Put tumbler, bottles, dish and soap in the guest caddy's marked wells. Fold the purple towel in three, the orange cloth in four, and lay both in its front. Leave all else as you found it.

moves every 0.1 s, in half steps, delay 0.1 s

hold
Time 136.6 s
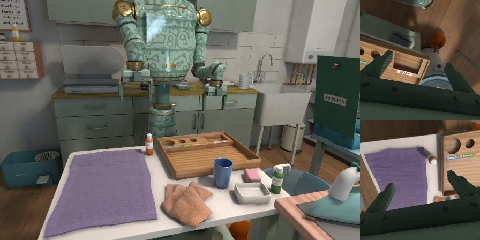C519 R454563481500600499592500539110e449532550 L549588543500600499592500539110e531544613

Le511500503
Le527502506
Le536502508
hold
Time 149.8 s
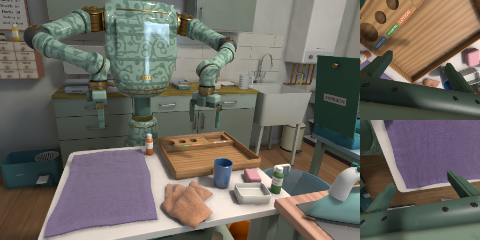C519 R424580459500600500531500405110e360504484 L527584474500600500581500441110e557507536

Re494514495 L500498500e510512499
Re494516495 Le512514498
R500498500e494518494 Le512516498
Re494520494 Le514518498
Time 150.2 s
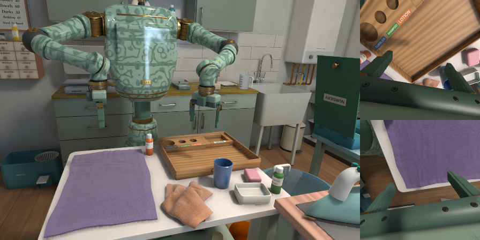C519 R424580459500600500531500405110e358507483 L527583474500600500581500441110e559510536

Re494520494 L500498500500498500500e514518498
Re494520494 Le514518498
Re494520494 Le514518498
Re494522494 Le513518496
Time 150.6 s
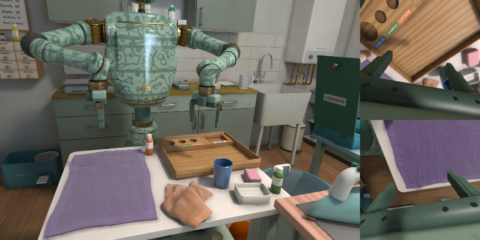C519 R424580459500600500531500405110e357512482 L527583474500600500581500442110e562514535

Re494524494 L500498500e513520496
Re495524491 Le513520496
Re495524491 Le513520496
Re495524491 Le513520496
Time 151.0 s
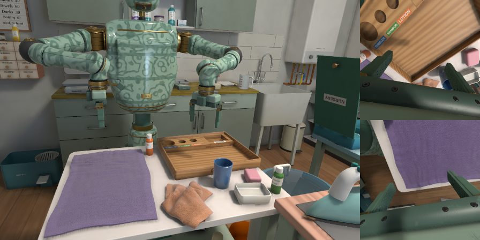C519 R424580459500600500531500405110e355517481 L527583474500600500581500441110e565518535

Re495524491 Le511520494
Re497524490 Le511520494
Re497524490 Le511520494
R500498500e497524490 Le511520494
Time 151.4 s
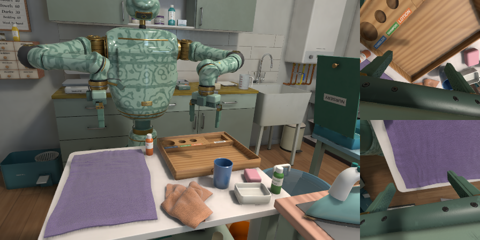C519 R424580459500600500531500405110e354522479 L527583474500600500581500441110e567522534

Re497524490 L500498500e511518494
Re499526490 Le510518493
Re499526490 Le510520493
Re499526490 Le508520493
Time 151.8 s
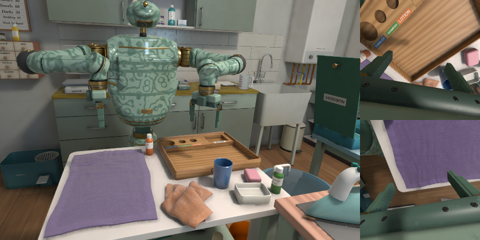C519 R424580459500600500530500405110e354527477 L527583474500600500581500441110e569526532

Re499524490 Le508518493
Re501524489 Le508518493
Re501524489 L498500501e508518493
Re501522489 Le506516494
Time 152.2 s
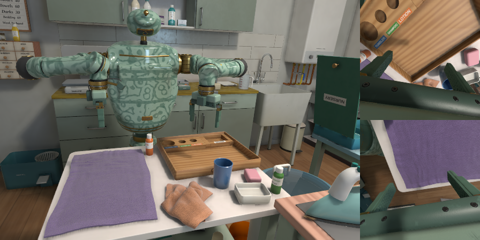C519 R424580459500600500531500405110e354532474 L527583474500600500581500441110e571530531

Re501522489 Le506514494
Re501522489 Le506516494
Re501522489 Le506516494
R500500500e503520489 L500500500e506516494
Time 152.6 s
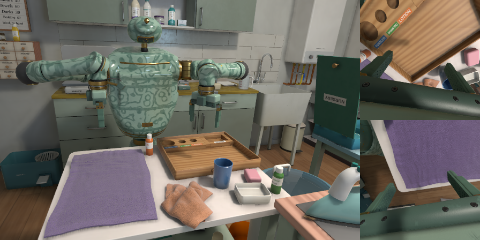C519 R424580459500600500531500405110e354537472 L527583474500600500581500441110e573534529

Re503522489 Le506516494
Re503520489 Le506514494
L500500500
Re502514493 Le503510497
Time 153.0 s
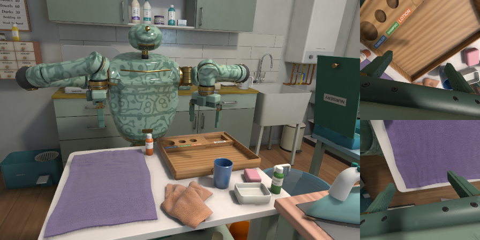C519 R424580459500600500530500405110e354542470 L527583474500600500581500441110e574537528

R501500502e502514493 Le503510497
Re502514493 L501504502501500502500e503510497
R499502498e501508496 Le502506499
Re501506497 Le501504497
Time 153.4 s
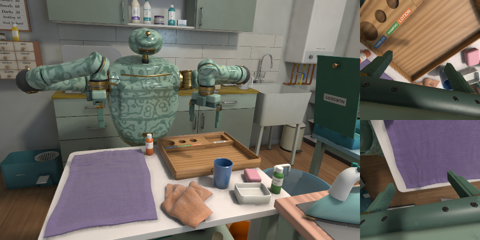C519 R424580459500600500531500405110e355544469 L527584474500600500581500441110e574539527

hold
hold
hold
hold
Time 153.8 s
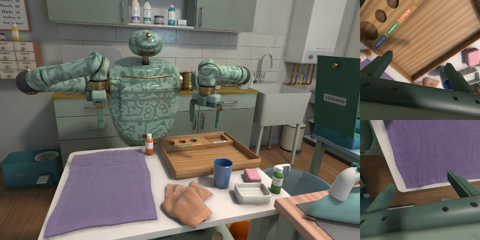C519 R424580459500600500531500405110e355545468 L527584474500600500581500441110e575539527

R509502508502494499497 L503506484
R517504514503488497490 L510510465500500500496
R527506521506482494500 L520516443
R536506527510476491492 L525520427
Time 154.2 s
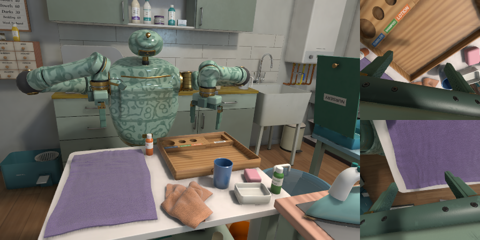C519 R425580460500600501533501406100e356545468 L527584472500600500581500441109e574540525

R541506531510472491500 L528526416
R544506534509470489492 L530528409499500498495
R544506534511470488500 L531526406
R544508534511470488492 L529526407497500499500
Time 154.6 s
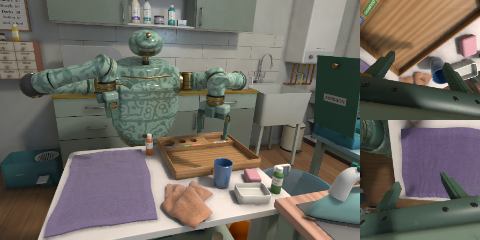C519 R434582467506599508552504415084e361547464 L533590453499600501581501441101e567545516

R544508534508470487500 L529524411
R542506535508470485493 L527522420497500499496
R542504533508472485500 L521518439
R537504530508474487497 L515512460
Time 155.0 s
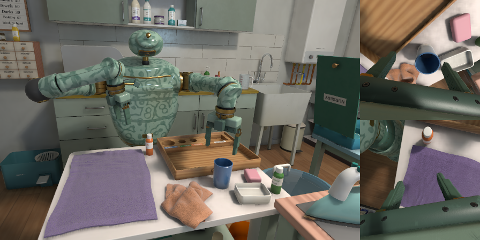C519 R444583474513598517570503429069e368551461 L540595434499600501581501441097e552549504

R529504525505480490500 L508504479
R520502517504486492500
hold
R503500503
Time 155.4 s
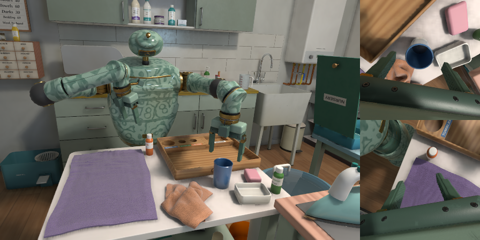C519 R450584478517596523581501441066e373554459 L541596429500600501581501441097e545550500

hold
hold
L500518500
L498538501
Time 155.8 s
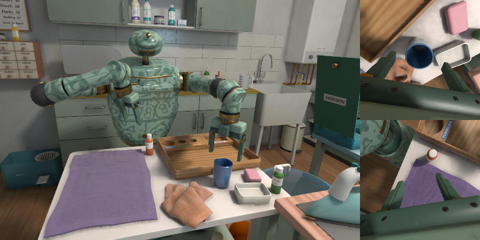C519 R450584479517596524581500441066e373554459 L541597429500600500581500441097e545550500

L499556503
L499560503
L498554501
L500538500
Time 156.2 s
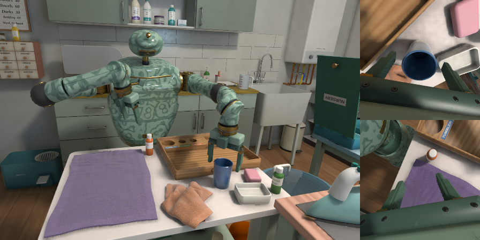C519 R450584479517596524581500441066e373554459 L541608429500600500581500441097e546556501

L501520502
hold
hold
hold
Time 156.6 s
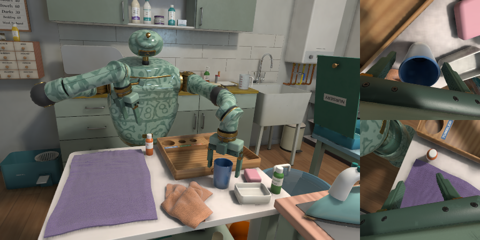C519 R450584479517596524581500441066e373554459 L541612429500600500581500441097e546559501

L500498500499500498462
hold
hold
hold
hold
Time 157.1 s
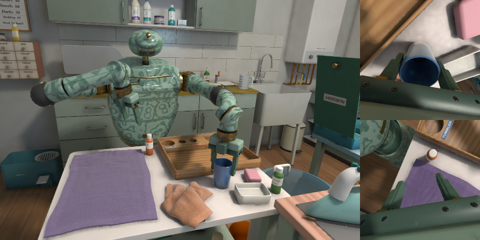C519 R450584479517596524581500441066e373554459 L541612429501600500581500441067e546559501

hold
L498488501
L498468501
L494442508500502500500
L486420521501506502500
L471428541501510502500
